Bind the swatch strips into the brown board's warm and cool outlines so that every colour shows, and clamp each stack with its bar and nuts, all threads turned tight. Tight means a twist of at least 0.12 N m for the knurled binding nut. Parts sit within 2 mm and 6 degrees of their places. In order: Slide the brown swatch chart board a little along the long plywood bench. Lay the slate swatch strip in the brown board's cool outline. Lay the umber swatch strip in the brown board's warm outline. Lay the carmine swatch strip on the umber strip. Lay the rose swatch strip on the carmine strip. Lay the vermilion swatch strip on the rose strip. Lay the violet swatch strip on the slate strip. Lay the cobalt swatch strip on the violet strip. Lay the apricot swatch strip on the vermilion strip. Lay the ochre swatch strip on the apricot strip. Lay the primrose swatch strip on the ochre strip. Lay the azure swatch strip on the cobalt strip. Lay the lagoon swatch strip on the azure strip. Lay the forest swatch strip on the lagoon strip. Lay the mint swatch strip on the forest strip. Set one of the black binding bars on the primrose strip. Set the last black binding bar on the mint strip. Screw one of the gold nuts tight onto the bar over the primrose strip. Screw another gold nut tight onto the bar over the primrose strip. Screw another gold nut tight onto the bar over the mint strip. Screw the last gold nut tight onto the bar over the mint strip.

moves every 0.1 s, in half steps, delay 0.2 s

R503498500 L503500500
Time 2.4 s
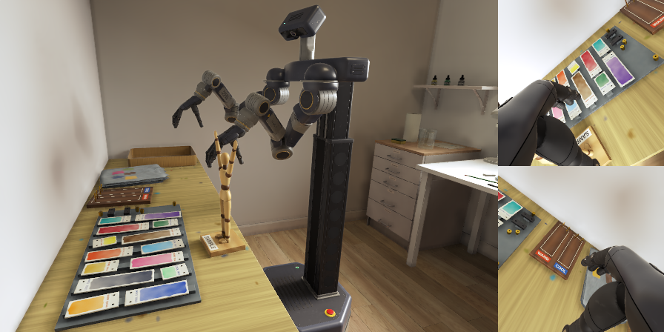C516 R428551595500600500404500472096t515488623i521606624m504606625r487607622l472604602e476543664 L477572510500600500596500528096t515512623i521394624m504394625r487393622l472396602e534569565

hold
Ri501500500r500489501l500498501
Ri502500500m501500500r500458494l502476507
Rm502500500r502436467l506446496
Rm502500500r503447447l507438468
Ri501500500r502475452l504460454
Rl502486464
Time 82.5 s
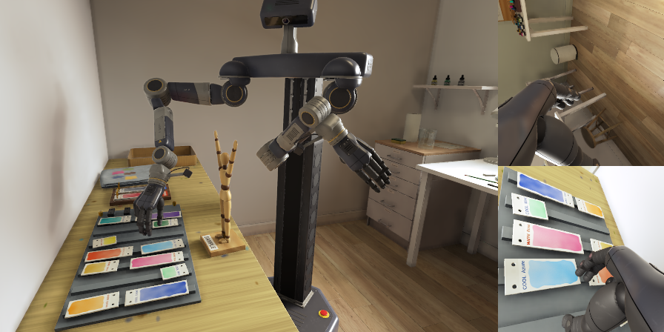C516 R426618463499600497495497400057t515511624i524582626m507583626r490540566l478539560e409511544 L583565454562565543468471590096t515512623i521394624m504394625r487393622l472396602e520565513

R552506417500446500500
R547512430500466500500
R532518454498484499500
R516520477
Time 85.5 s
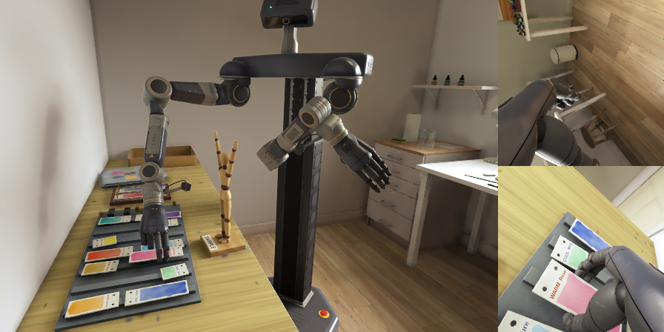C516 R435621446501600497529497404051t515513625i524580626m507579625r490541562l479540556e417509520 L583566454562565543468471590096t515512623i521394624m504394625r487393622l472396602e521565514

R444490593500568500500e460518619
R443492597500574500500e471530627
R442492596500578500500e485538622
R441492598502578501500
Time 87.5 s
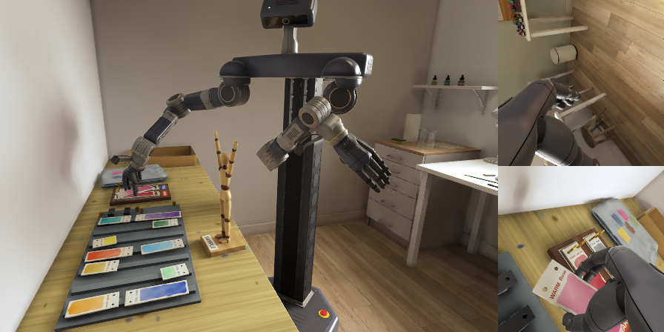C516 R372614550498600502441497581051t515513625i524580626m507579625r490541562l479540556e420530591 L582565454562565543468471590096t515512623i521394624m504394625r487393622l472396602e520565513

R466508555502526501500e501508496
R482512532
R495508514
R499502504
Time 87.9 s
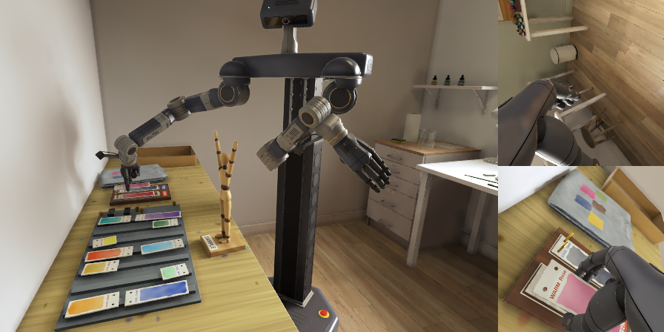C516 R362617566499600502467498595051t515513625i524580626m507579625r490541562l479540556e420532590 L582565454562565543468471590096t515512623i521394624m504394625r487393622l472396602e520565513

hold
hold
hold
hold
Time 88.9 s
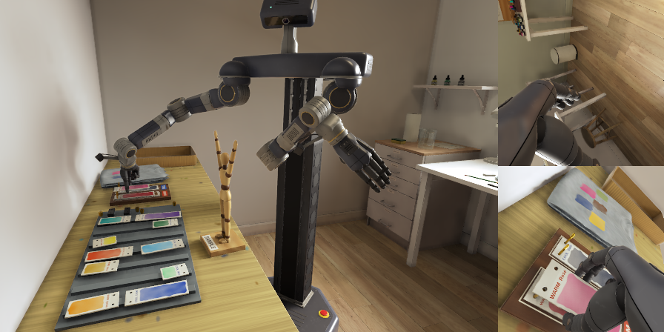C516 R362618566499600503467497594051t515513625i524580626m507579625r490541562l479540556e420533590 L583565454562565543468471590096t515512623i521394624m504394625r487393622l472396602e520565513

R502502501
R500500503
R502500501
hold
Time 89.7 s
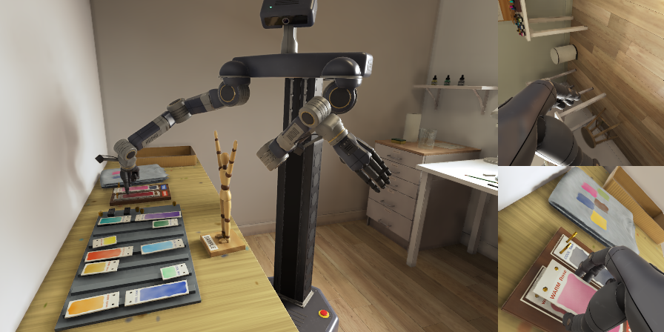C516 R362620566499600503467497594051t515513625i524579626m507579625r490541562l479540556e420534589 L583565454562565543468471590096t515512623i521394624m504394625r487393622l472396602e520565513

R503504502
R503510502
R503510500
R501508498
R502506501
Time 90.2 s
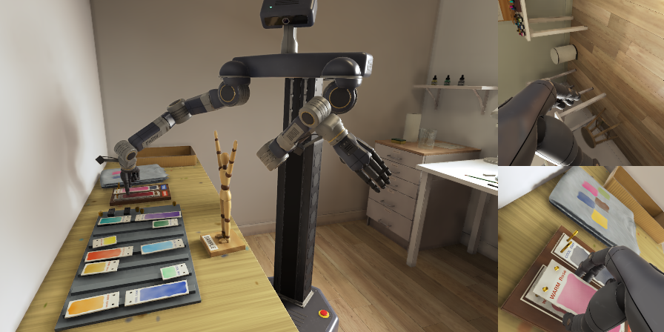C516 R362621566499600503467497594051t515513625i524579626m507579625r490541562l479540556e421535589 L583565454562565543468471590096t515512623i521394624m504394625r487393622l472396602e520565513

R503506502
R504508501
R504508501
R503506500
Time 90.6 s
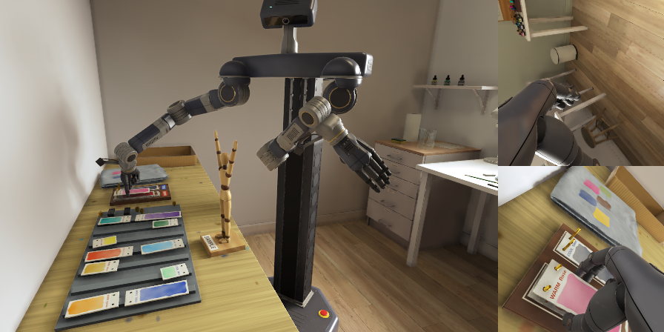C516 R362623566499600503467497594051t515513625i524579626m507579625r490541562l479540556e421537588 L583565454562565543468471590096t515512623i521394624m504394625r487393622l472396602e520565513

R501506498t500503500
Rt500501500i500499500m500499500
R502500501t500499500i500501500m500501500
Rt500498500i500503500m500503500
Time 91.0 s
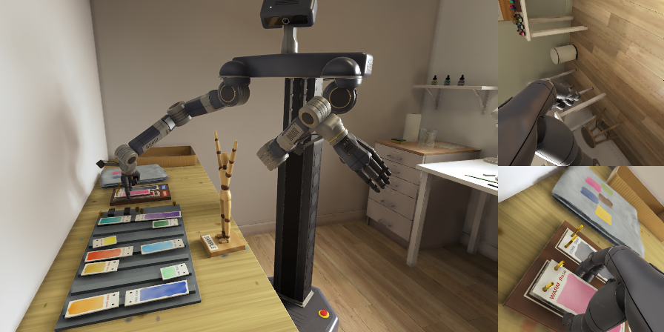C516 R362625566499600503467497594052t515513625i524579626m507579625r490541562l479540556e421538587 L582565454562565543468471590096t515512623i521394624m504394625r487393622l472396602e520565513

Rt500497500i500504500m500504500
Rt500496500i500504500m500504500
Rt500498500r500500502l500500501
Rl500499502
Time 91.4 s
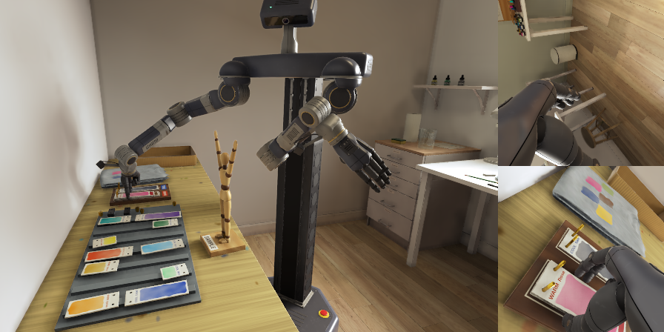C516 R362625566499600503467497594057t515511625i524583626m507583625r490541562l479540556e421538587 L583565454562565543468471590096t515512623i521394624m504394625r487393622l472396602e520565513

R503484500l500499503
R503466500t500502500i500498500m499498500r500500503l500499503e496478509
R504452498t500503500i499499500r500500502l501500501e495470511
R508450489500496500500t500502500i500498500l501500501e496472509
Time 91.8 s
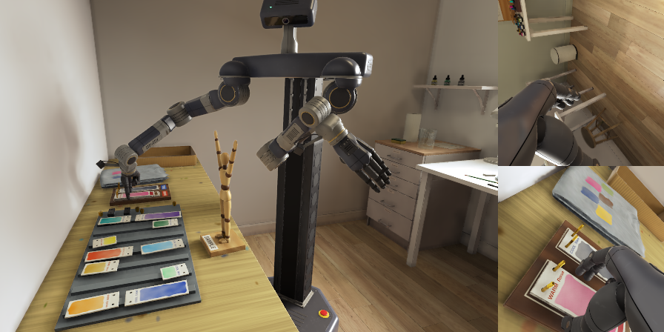C516 R362623566499600503467497594060t515509625i524584626m507584625r490541564l478539558e420535588 L582565454562565543468471590096t515512623i521394624m504394625r487393622l472396602e520566513

R514462466500480500500t500503500m500498500e497478508
R523480440500460500500t500500499m501500500e496484502
R533492416500436500500t500499500e498484503
R537496399500418500500m500501500e496482499
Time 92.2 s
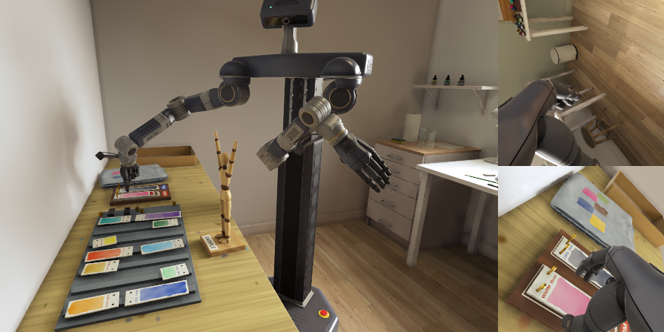C516 R365614558499600503453497588055t515512625i524582626m506582625r490541565l479539559e420530590 L583565454562565543468471590096t515512623i521394624m504394625r487393622l472396602e520566513

R541498394500412500500t500499500e492478494
R541498394500410500500e492478494
R540498396498410499500e491478491
R540498396498410499500e491480489
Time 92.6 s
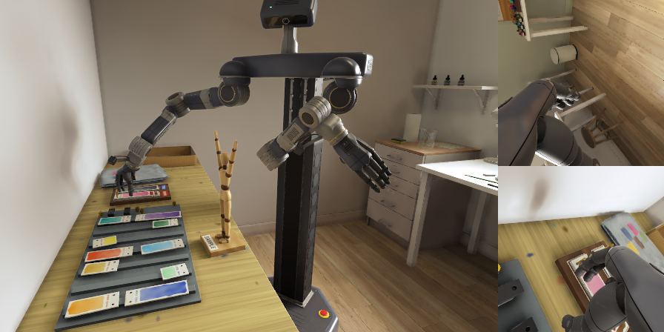C516 R371614538497600502413496549057t515511624i524582626m506583625r490541565l479539559e418526589 L583565454562565543468471590096t515512623i521394624m504394625r487393622l472396602e521565513

R540498396497410500500e487474481
R541500394497410500500e483476468
R538502395500410500500e480474459
R538504395500410500500e476466441
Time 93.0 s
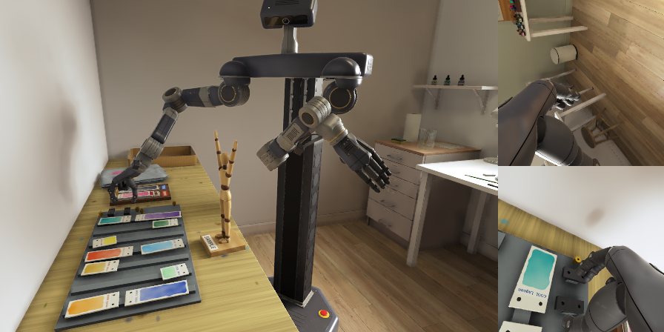C516 R380614512497600499404497474057t515511624i524582626m506583625r490541565l479539559e415520585 L583565454562565543468471590096t515512623i521394624m504394625r487393622l472396602e520566513

R538504395498410499500e473456420
R534506397497412500500e476450395
R529504410497426500500e484454391
R525502427500440500500
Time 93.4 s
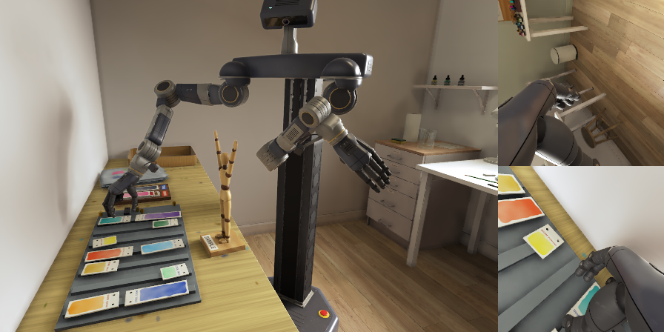C516 R387616491498600498436498423057t515511624i524582626m506583625r490541565l479539559e409511567 L582565454562565543468471590096t515512623i521394624m504394625r487393622l472396602e520566513

R520500433497444500500
R526502423497436500500e506506411
R533504408500424500500e511530412
R538512409501428498500e513550419
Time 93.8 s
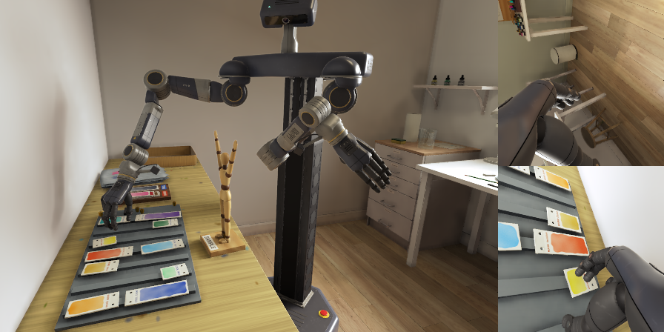C516 R392617474499600496480496402057t515511624i524582626m506583625r490541565l479539559e409506546 L583566454562565543468471590096t515512623i521394624m504394625r487393622l472396602e521565514

R534512414500442500500e517566431
R526518435500462500500e518566451
R517520463e513552475
R509516484e507532493
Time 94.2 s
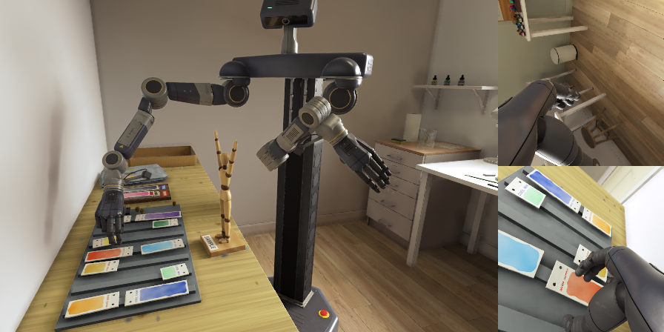C516 R399620455501600497528497404057t515511624i524582626m506583625r490541565l479539559e412518531 L582565454562565543468471590096t515512623i521394624m504394625r487393622l472396602e520566513

hold
hold
hold
hold
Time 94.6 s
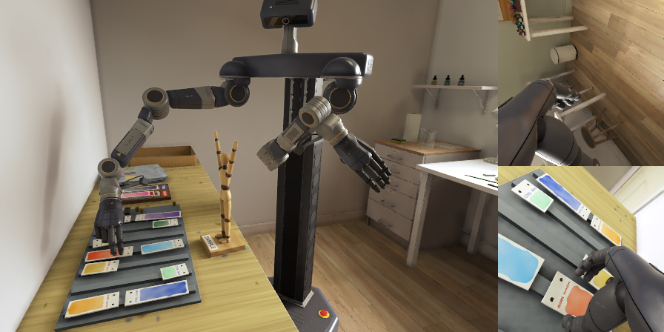C516 R400623451501600497531497405057t515511624i524582626m506583625r490541565l479539559e413522530 L583565454562565543468471590096t515512623i521394624m504394625r487393622l472396602e521566514

R503500500
R501508498
R500516500
R502520501e506526502
R503518500e505530503
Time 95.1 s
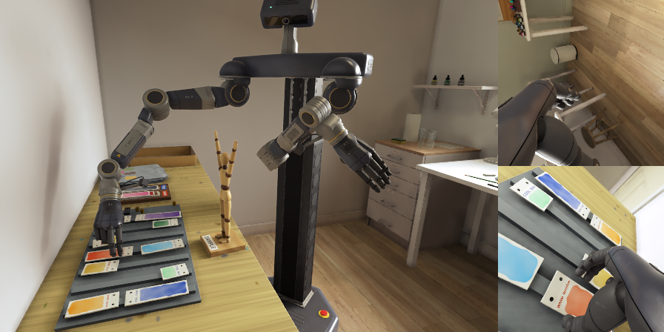C516 R400625451501600497531497405057t515511624i524582626m506583625r490541565l479539559e414524529 L583565454562565543468471590096t515512623i521394624m504394625r487393622l472396602e521566513

R502512501e504520501
R502506501t500505500i500496500m500496500e503514502
Rm500495500
Rt500505500i500495500m500495500
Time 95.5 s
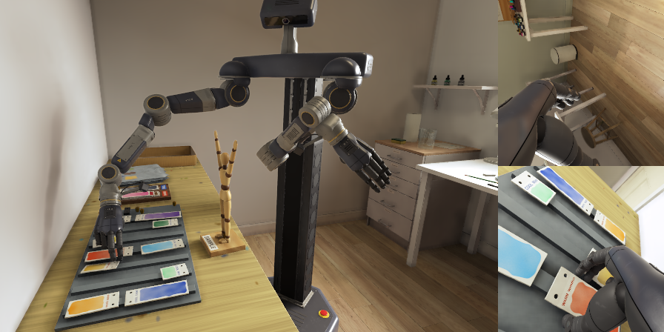C516 R400628451501600497531497405055t515512624i524582626m506582625r490541565l479539559e414529530 L583565454562565543468471590096t515512623i521394624m504394625r487393622l472396602e521566513

Rt500502500i499499500m500499500
Rt500504500r500500498l500500498
Rr500500497
Ri500498499m500499499l500500497
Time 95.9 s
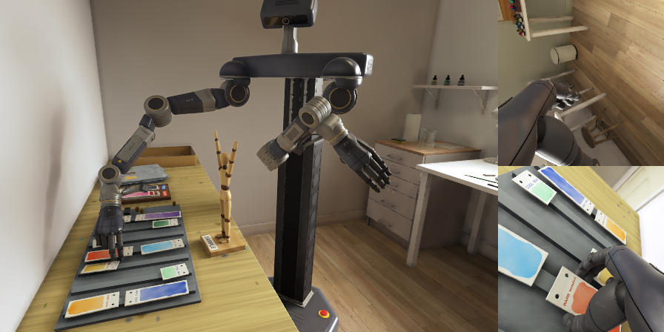C516 R400628451501600497531497405052t515513624i523580626m506580626r490541565l479539559e414529530 L583565454562565543468471590096t515512623i521394624m504394625r487393622l472396602e521566513

Rm500498499r500500498
hold
hold
R502494501
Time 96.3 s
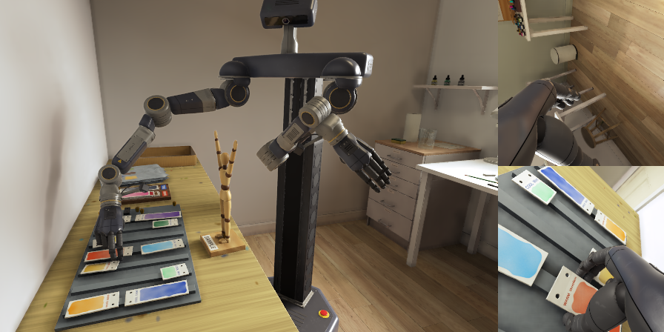C516 R400628451501600497531497405051t515514625i524580625m506580625r490541562l479539556e414529530 L583565454562565543468471590096t515512623i521394624m504394625r487393622l472396602e521566513

R502482501e496496512
R499468504500502500500e491488520
R495458521500504500500e483478537
R488458541500512500500e480462552
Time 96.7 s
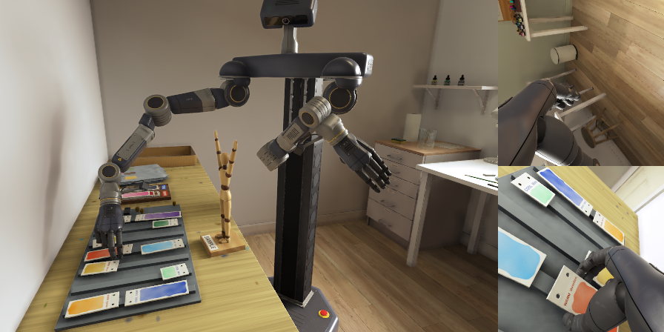C516 R400625451501600497530497405051t515514625i524580625m506580625r490541562l479539556e413527533 L583565454562565543468471590096t515512623i521394624m504394625r487393622l472396602e521566513

R476466564500540500500
R467478587500570500500
R463486604500586500500
R465488605500588500500
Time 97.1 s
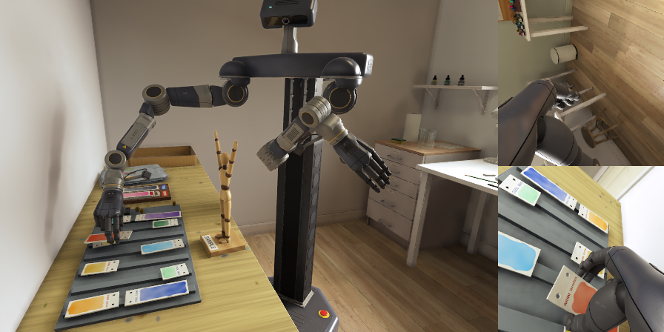C516 R393618468500600497493497400051t515514625i524580625m506580625r490541562l479539556e409515547 L582565454562565543468471590096t515512623i521394624m504394625r487393622l472396602e521566513

R470490587500576500500e503444517
R476492569500560500500e502472521
R478496563502552501500e501488523
R475494566502558501500e501492533
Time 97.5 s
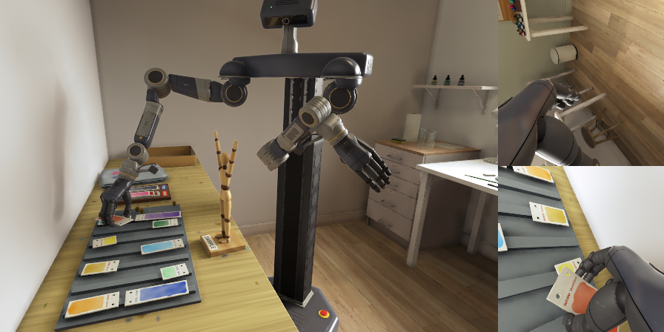C516 R387616484499600497446497416051t515514625i524580625m506580625r490541562l479539556e409503555 L583566454562565543468471590096t515512623i521394624m504394625r487393622l472396602e521566513

R467490584500574500500e502510556
R463490601500588500500e506538588
R461492610502594501500e514572605
R461496610502594501500e526594602
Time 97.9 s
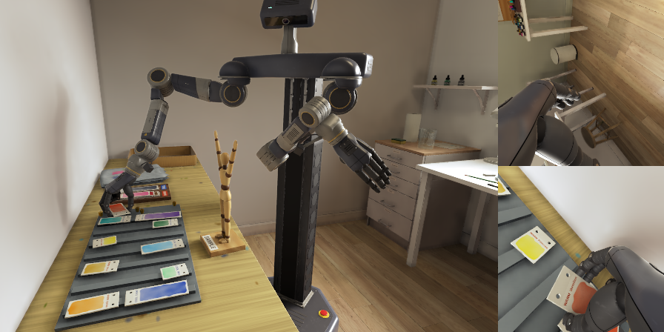C516 R380614503497600498410497457051t515514625i524580625m506580625r490541562l479539556e410506568 L583566454562565543468471590096t515512623i521394624m504394625r487393622l472396602e520566513

R458498610500594500500
R457500609500594500500
R458498608502594501500e507528510
R458498608502596501500e503522500
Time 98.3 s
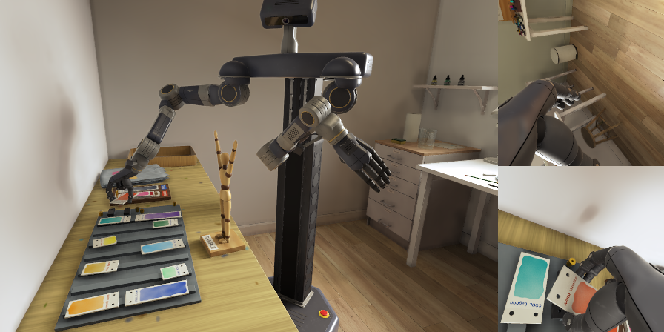C516 R372614527497600500404498526051t515514625i524580625m506580625r490541562l479539556e415521584 L583565454562565543468471590096t515512623i521394624m504394625r487393622l472396602e521565513

R457498609502596501500e502522497
R456498606502590501500e504524498
R462500598502576501500e504520498
R469504581502554501500e500518493
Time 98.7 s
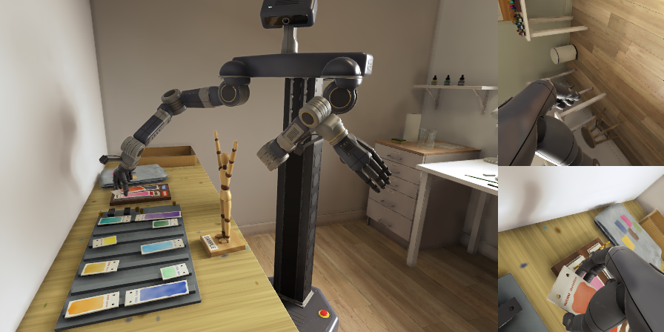C516 R363614551499600502445498583051t515514625i524580625m506580625r490541562l479539556e416526585 L582565454562565543468471590096t515512623i521394624m504394625r487393622l472396602e521566513

R479510554502526501500
R489512529
R498506513500500500500
hold
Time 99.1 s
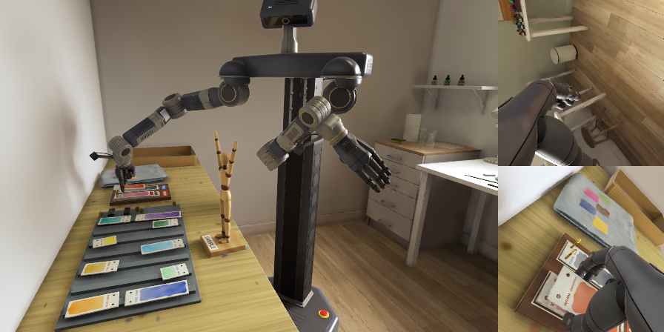C516 R358617564499600503467497594051t515514625i524580625m506580625r490541562l479539556e417529585 L582565454562565543468471590096t515512623i521394624m504394625r487393622l472396602e521566513

hold
R498502499502498494500
R498506499501498488500
R498506499
